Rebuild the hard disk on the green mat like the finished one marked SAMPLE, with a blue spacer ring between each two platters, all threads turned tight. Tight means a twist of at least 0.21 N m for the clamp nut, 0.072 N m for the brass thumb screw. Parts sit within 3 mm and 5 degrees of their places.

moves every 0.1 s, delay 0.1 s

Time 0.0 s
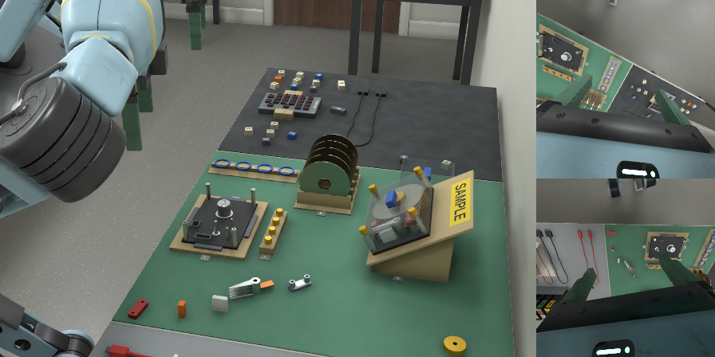C531 R459621487500600500498500600110e454587412 L471626592500600499498501600110e421601644

hold
R503503495500503500500 L503501493500498500500
R509508487500508500460 L507504483500495500500e515499492
R514521481500519500460 L514509469500490500500
R516536478500531500460 L520515456500483500500
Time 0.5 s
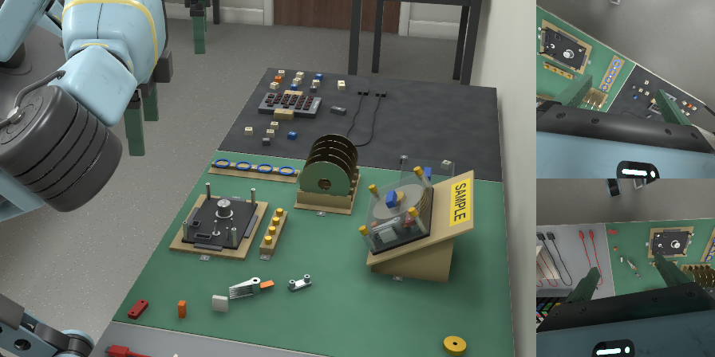C531 R463626482501600500513500599082e453589407 L474629585500600499490501599110e427600640

R512533483500527500460 L516513463501485500500
R505515492500512500460e496504491 L507506483e517506491
R500502500500503500469 Le511516500
Le509517501
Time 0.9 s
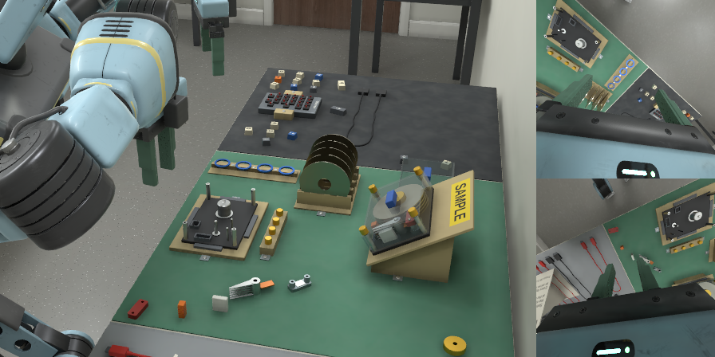C531 R466634478500600500538500593024e452593403 L478632575500600500476500597110e436601635

Le509516500
R500500499 Le509515499
Le509514498
R502510497500509500500 L504505490500495500460e515512491
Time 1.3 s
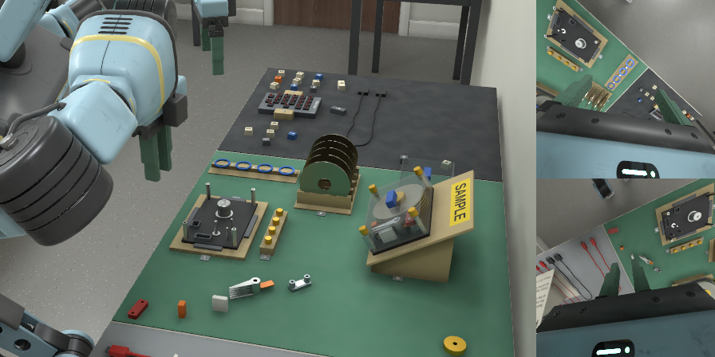C531 R466634478500600500537500593022e452592403 L478632575500600499476501597110e440607635

R506530492500528500500 L514514469500483500460
R509546487500543500500 L522521451500474499460
R509550487501547500500e498515487 L523523446500470499460
R507550490501548500500e499514490 L522525447500467500473
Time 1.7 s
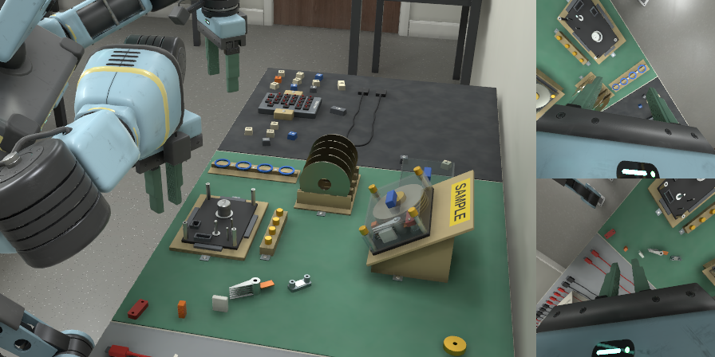C531 R469651473500600500581500559022e452598398 L486640557500600500445500584063e452608622

R506551491500548500500e501514493 L523525449500466499500
R506552492500544500500 L523526448500465499500
R504551494500537500500 L523526447500464499500
R503543496500527499500 L523527448500465499500
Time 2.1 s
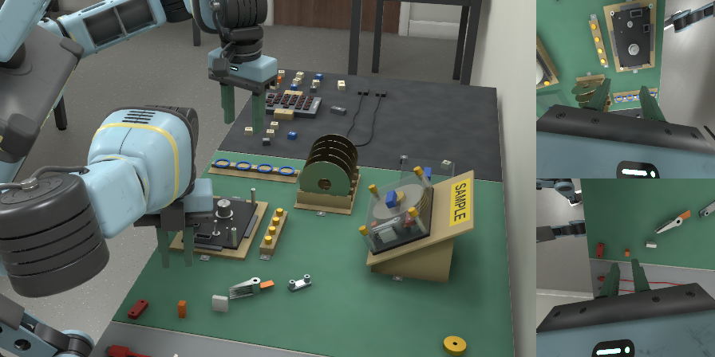C531 R472674470500600500600500497022e453606396 L496651534499600500410499544051e464609602

R501529498500515499500 L523527449499465498500e516504451
R500517499500507500500 L523528449499466498500
R500507500 L523528450500467498500
L523530451500469499500
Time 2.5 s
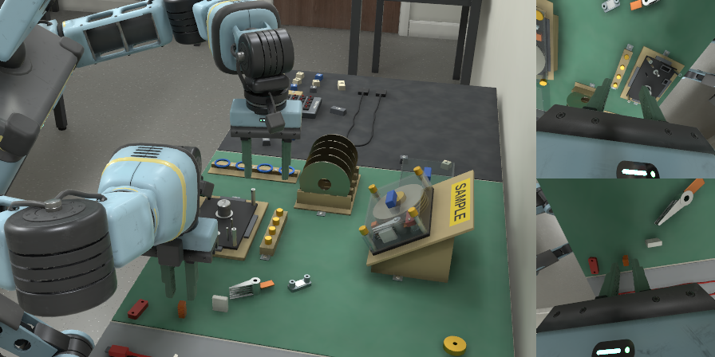C531 R472683469500600500598500482022e455610396 L506664511499600500400499494051e470613580

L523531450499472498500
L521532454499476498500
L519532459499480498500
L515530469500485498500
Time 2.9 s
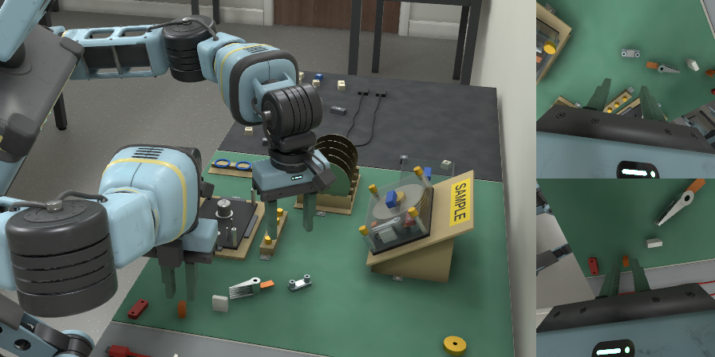C531 R472683469500600500598500483022e455610396 L514678491499600500409499458051e470621554

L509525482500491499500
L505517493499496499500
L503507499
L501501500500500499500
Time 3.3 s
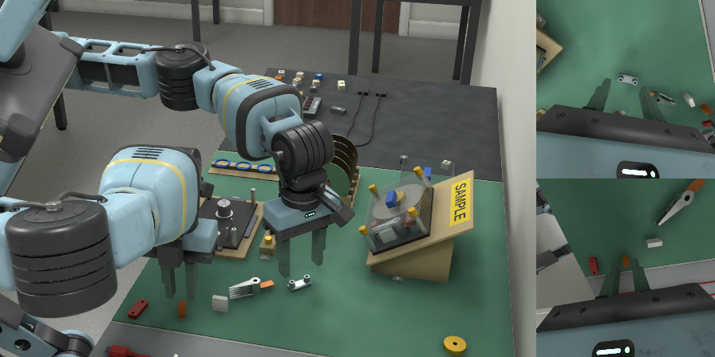C531 R472683470500600500598500483022e455610396 L517686486500600500413500450051e468626546

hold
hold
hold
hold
